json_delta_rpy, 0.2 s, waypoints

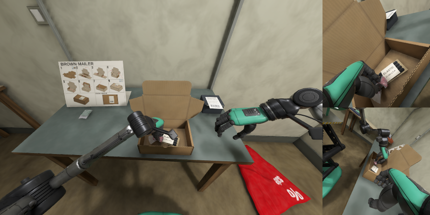R 400 -242 942, 1 13 -99, 16 98 13, 45, tips 15 17 124, 21 76 125, 4 76 125, -13 77 122, -28 80 109. L 447 35 852, 0 1 -100, -95 32 1, 1, tips 15 -35 125, 21 -52 126, 4 -51 126, -13 -47 121, -28 -49 109. Base. Camera 146 4 1299, 75 4 -66, 4 -100 -1

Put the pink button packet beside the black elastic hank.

{"right": {"position": {"x": 0.0, "y": 0.2, "z": 0.3}, "grip": 0.46, "thumb": {"thumb_x": -0.1, "thumb_y": -0.3, "thumb_z": 0.0}, "index": {"index_x": -0.2, "index_y": -0.2, "index_z": 0.1}, "middle": {"middle_x": 0.0, "middle_y": 0.2, "middle_z": -0.1}, "little": {"little_x": 0.1, "little_y": -0.1, "little_z": 0.0}}, "left": {"position": {"x": -0.4, "y": 0.2, "z": -13.4}, "rotation": {"roll": -0.2, "pitch": -0.1, "yaw": 0.1}, "grip": 0.00, "thumb": {"thumb_x": 1.1, "thumb_y": -14.5, "thumb_z": -4.6}, "index": {"index_x": -1.0, "index_y": 9.6, "index_z": -3.5}, "middle": {"middle_x": 0.6, "middle_y": 5.4, "middle_z": -2.8}, "ring": {"ring_x": 0.1, "ring_y": -0.2, "ring_z": -0.3}, "little": {"little_x": 0.1, "little_y": 0.0, "little_z": 0.0}}}
